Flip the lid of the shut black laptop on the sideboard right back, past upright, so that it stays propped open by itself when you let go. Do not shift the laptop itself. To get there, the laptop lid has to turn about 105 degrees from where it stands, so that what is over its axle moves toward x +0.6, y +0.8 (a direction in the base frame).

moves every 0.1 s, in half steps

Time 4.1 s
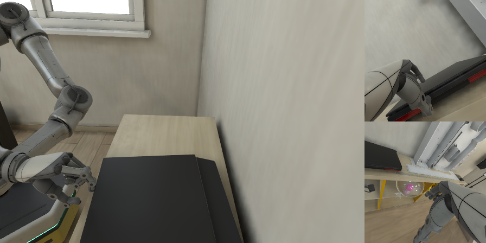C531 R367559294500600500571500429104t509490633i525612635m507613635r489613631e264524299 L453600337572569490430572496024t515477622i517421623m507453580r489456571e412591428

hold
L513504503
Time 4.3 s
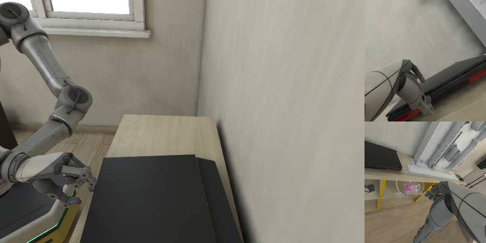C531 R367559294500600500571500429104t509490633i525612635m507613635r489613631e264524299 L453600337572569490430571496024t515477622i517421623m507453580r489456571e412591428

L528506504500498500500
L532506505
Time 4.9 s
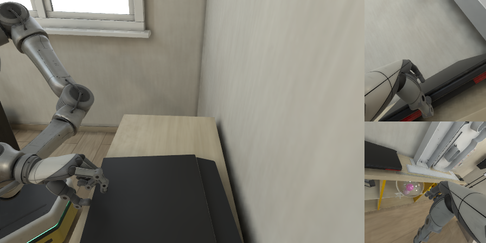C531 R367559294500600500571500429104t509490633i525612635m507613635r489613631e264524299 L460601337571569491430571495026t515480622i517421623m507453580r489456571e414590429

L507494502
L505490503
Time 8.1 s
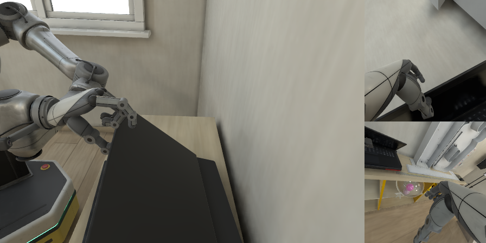C531 R367559294500600500571500429104t509490633i525612635m507613635r489613631e264524299 L479561339582556487443582496027t515480622i517421623m507453580r489456571e428570431

L573424511498504484500t502491499
L579432514496504484500e526454514
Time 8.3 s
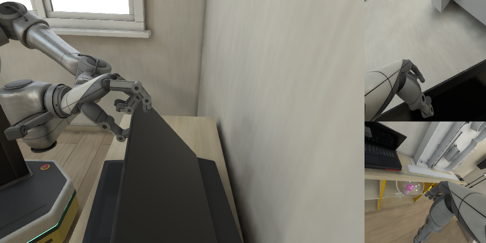C531 R367559294500600500571500429104t509490633i525612635m507613635r489613631e264524299 L488551340585550486449586496025t515478622i517421623m507453580r489456571e431566433

L584440515497504486500
L588448516499504486500t501493499
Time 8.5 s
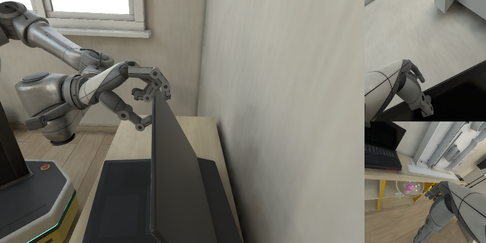C531 R367559294500600500571500429104t509490633i525612635m507613635r489613631e263524299 L497545341587546485453588496023t515477622i517421623m507453580r489456571e434561434

L593458517498502484500
L596468516498502484500
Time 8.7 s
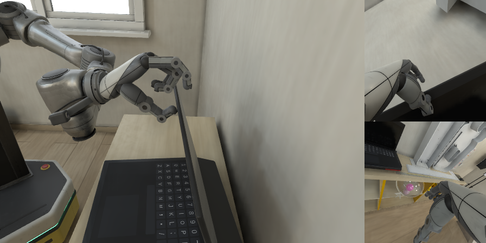C531 R367559294500600500571500429104t509490633i525612635m507613635r489613631e263524299 L507541342590541484458590496022t516475622i517421623m507453580r489456571e435558435

L599478517499504486500
L597486518499504486500t501497500
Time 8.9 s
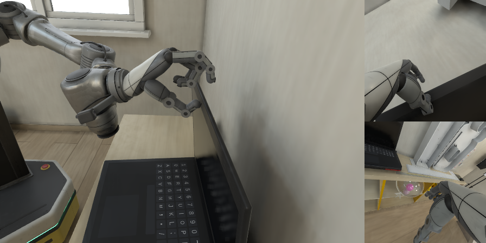C531 R367559294500600500571500429104t509490633i525612635m507613635r489613631e263524299 L514539343591538483461592496020t516474621i517421623m507453580r489456571e436555435

L588496516497504486500t500498500
L576502515497504488500t500500501
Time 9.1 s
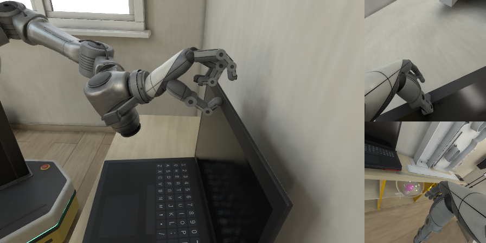C531 R367559294500600500571500429104t509490633i525612635m507613635r489613631e263524299 L526538344593533482466594495019t516473621i517421623m507453580r489456571e436553434

L561506512498504490500t500501500
L547506509t500502500
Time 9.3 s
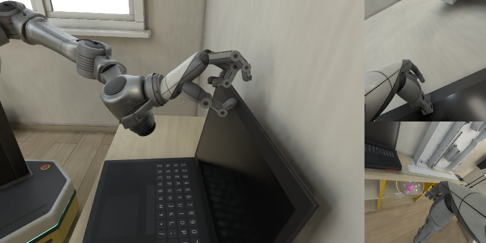C531 R367559294500600500571500429104t509490633i525612635m507613635r489613631e264524299 L531539345593530481469595495020t516473622i517421623m507453580r489456571e435552431

L531506507499502496500t500502500
L516504506t500503501
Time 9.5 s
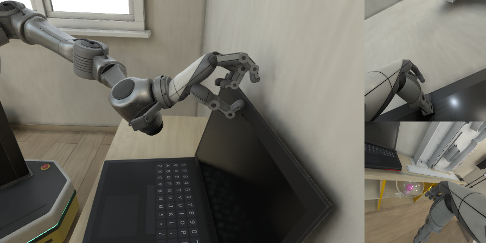C531 R367559294500600500571500429104t509490633i525612635m507613635r489613631e264524299 L535539345594528480470595495021t516474621i517421623m507453580r489456571e433551429

L508502506501500498500t499503501
Lt499504501
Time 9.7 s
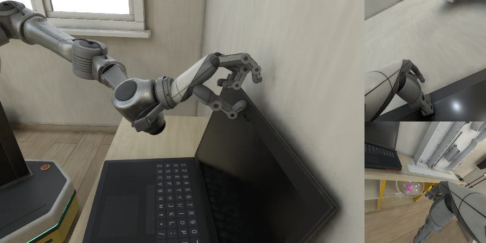C531 R367559294500600500571500429104t509490633i525612635m507613635r489613631e263524299 L535539345594528481471596496021t516475621i517421623m507453580r489456571e433551428

Lt499504501
hold
L497500505t499504502
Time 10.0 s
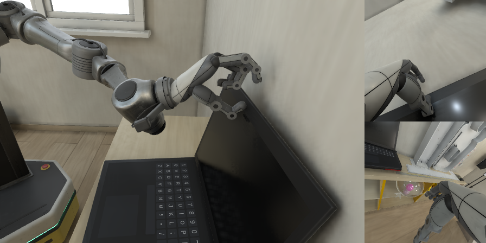C531 R367559294500600500571500429104t509490633i525612635m507613635r489613631e263524299 L535539345594528481471596496023t515476621i517421623m507453580r489456571e433551428

L486500503
L476498502t499505501i500499500
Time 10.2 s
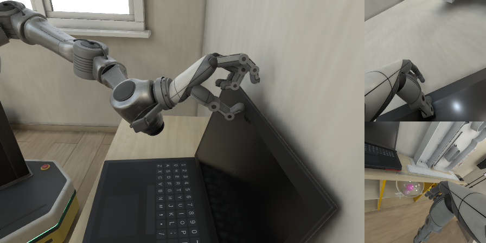C531 R367559294500600500571500429104t509490633i525612635m507613635r489613631e263524299 L534540345594528481471595496026t515479623i517421623m507453580r489456571e433552429

L461494499t499506501i499495501
L446490499t498507504i499492505e511506522
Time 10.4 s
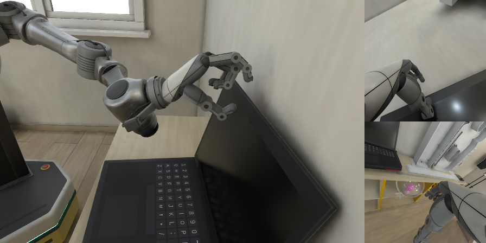C531 R367559294500600500571500429104t509490633i525612635m507613635r489613631e264524299 L530539345594528481471595496030t514482624i516418624m507453580r489456571e434553431

L429490495t498508506i500492507
L420488495t498509509i500489510
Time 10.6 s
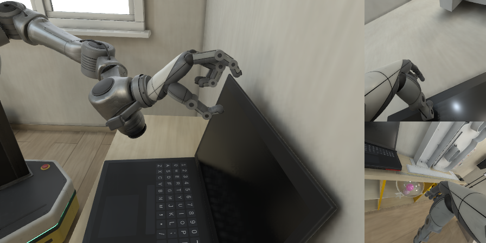C531 R367559294500600500571500429104t509490633i525612635m507613635r489613631e263524299 L522538344594528480471595496039t513488628i516412630m507453580r489456571e436553435

L416490492t498511507i501493507
L418490493t498509504i500489504
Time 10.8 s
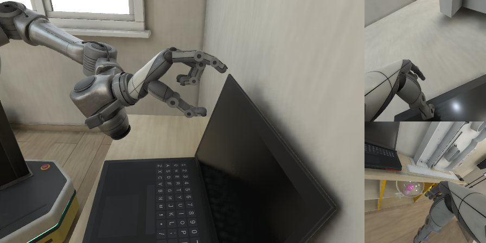C531 R367559294500600500571500429104t509490633i525612635m507613635r489613631e263524299 L514537343594528480471595496049t511495633i517405635m507453580r489456571e437555437

L422492492t498509501i500489501
L433492494t499509500i500487500
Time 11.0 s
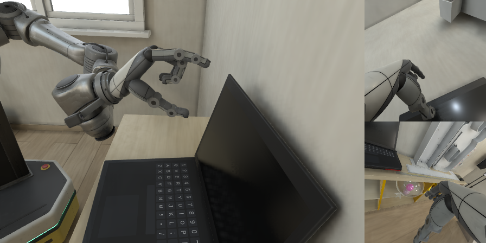C531 R367559294500600500571500429104t509490633i525612635m507613635r489613631e263524299 L506537342594528480471595496058t510500634i516397636m507453580r489456571e437557438

L452494495t498511499i500489499
L470494497t499509499i500493499e496498493
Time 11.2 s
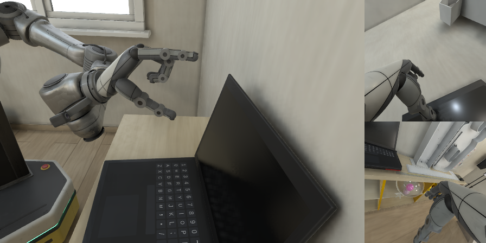C531 R367559294500600500571500429104t509490633i525612635m507613635r489613631e264524299 L501536342594528480471596496069t509506633i516389635m507453580r489456571e436558438

L486496501
hold
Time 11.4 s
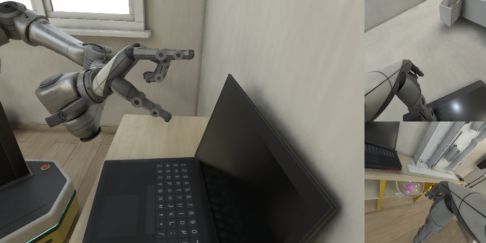C531 R367559294500600500571500429104t509490633i525612635m507613635r489613631e264524299 L500536342594528481471596496073t509510633i516389635m507453580r489456571e437557438

L499498502
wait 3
L499498502
